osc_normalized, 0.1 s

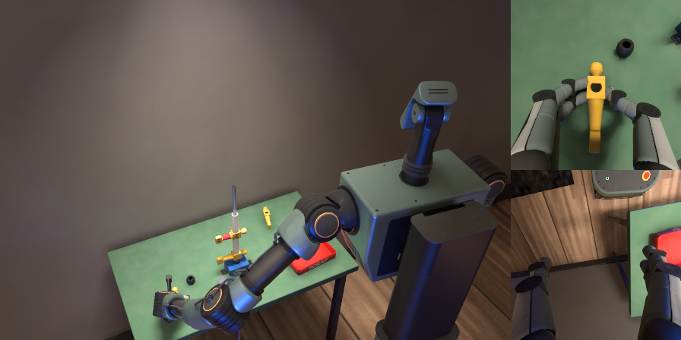R 401 -201 154, 0 0 -100, 0 100 0, 126, tips 0 -75 146, 12 74 147, -12 74 147. L 385 590 36, 64 -15 -75, -26 -97 -2, 17, tips 0 17 144, 12 -17 147, -12 -17 146. Base. Camera -681 652 1422, 74 -25 -62, -32 -95 0

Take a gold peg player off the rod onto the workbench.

[0.000, 0.000, 0.000, 0.000, 0.000, 0.000, -1.00, 0.000, 0.000, 0.000, 0.000, 0.000, 0.000, 0.000, 0.000, 0.000, -0.001, -0.003, -0.021, 0.000, 0.000, 0.000, 0.96, 0.000, 0.000, 0.000, 0.000, 0.000, 0.000, 0.000, 0.000, 0.000, 0.000, 0.000, 0.000]
